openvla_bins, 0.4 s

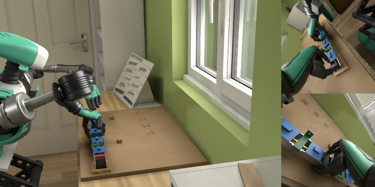R -199 183 1535, 17 97 17, 97 -20 14, 32, tips 14 14 124, 15 76 125, 6 45 62, -10 43 56, -22 42 51. L -240 94 1714, 18 93 31, -20 -28 94, 9, tips 15 -29 125, 15 -64 126, 7 -43 75, -10 -40 66, -21 -39 60. Base. Camera 686, -4 -95 -30

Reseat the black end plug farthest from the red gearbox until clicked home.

128 129 129 128 128 128 45 128 128 128 128 128 128 128 128 128 128 128 128 128 128 128 129 145 133 128 128 128 24 128 128 128 128 128 128 128 128 128 128 128 128 128 128 128 128 128 128
